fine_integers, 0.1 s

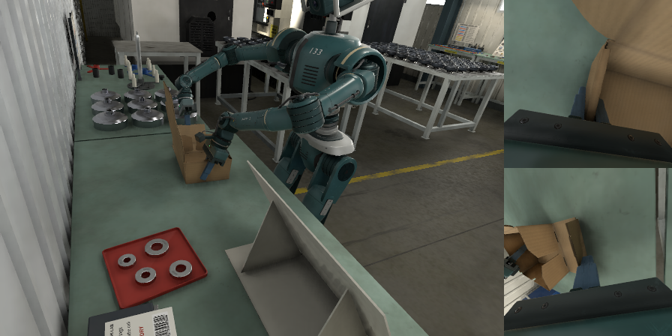R 477 -264 899, 6 57 -82, -5 -82 -57, 0. L 518 83 878, 42 -2 -91, -4 -100 1, 11. Base. Camera 810 992 1454, -41 -77 -49, -90 42 9
47666,-26447,89864,-25345,837,-595,0,51788,8346,87801,30537,-564,6732,1069,0,0,0

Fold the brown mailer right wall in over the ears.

47695,-24444,91018,-25274,799,-371,1500,51798,8033,86891,30542,-621,6891,967,15,32,15
